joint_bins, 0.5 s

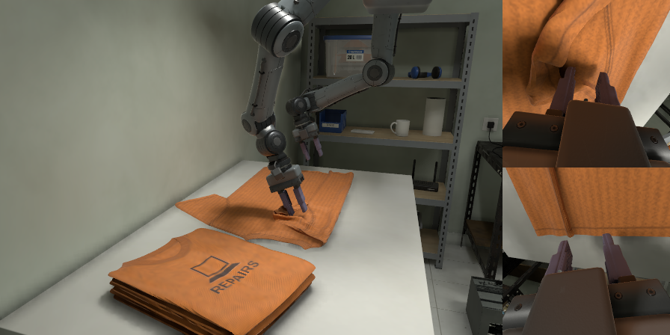R joints -5 0 15 75 -58 -95 -47, 266 -269 84, -38 0 -92, 92 0 -38, 44. L joints 44 28 -112 68 -53 -7 42, 221 227 35, -40 0 -92, -92 0 40, 31. Torso joints 711. Base. Camera -10 1310 459, 31 -91 -26, -94 -33 1

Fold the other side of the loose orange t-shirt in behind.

128 128 128 128 128 128 128 120 131 121 130 113 124 137 122 84 128 128 128 128
